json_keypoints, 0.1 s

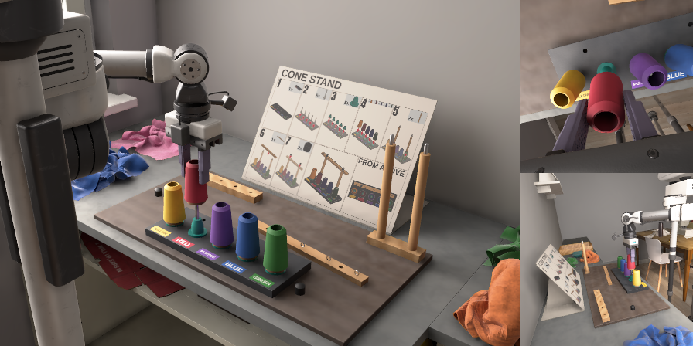R 604 120 171, 0 0 -100, -1 -100 0, 40. Base. Camera -161 -653 687, 71 56 -43, 63 -78 1
{"arm": {"points": [604.2, 119.8, 291.2, 604.5, 149.6, 171.2, 603.7, 89.9, 171.2]}, "base": [0.0, 0.0, 0.000]}

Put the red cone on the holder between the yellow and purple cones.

{"arm": {"points": [604.0, 118.8, 265.2, 604.3, 146.2, 145.2, 603.5, 91.3, 145.2]}}
